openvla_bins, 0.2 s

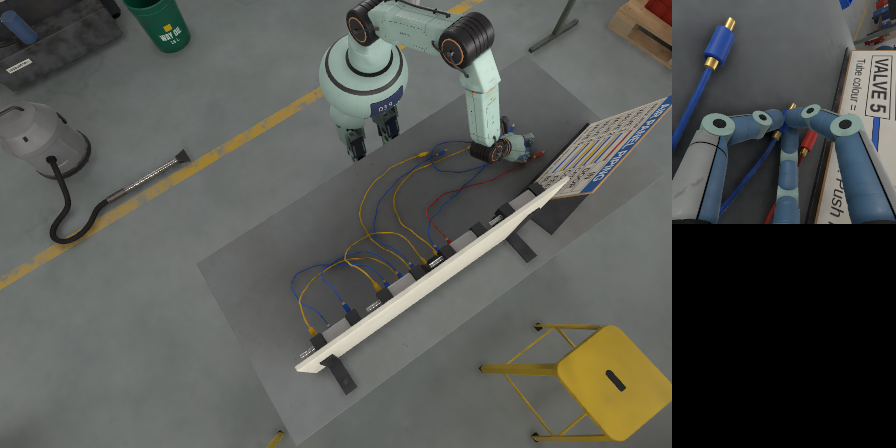R 651 -269 1361, 77 -17 62, 62 43 -65, 8, tips 0 -9 142, 9 5 143, -10 13 145. Base. Camera 2083, -8 -36 -93

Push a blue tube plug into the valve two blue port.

128 127 125 128 128 128 0 128 128 128 128 128 128 128 128 128 128 128 128
